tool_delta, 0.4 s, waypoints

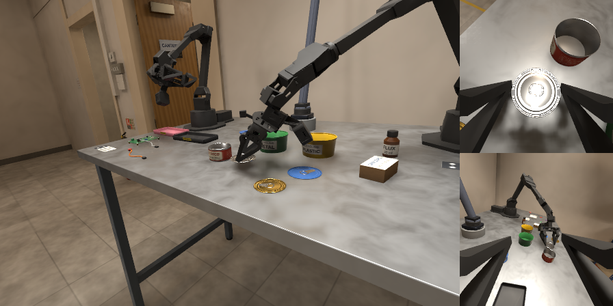R -148 -22 869, 76 11 -63, -58 -31 -75, 66. L 19 179 561, -54 83 14, 26 0 97, 64. Camera 1060, -3 30 96, 100 8 0

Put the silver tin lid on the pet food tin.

R500500500500500500500 L548533491497501504498
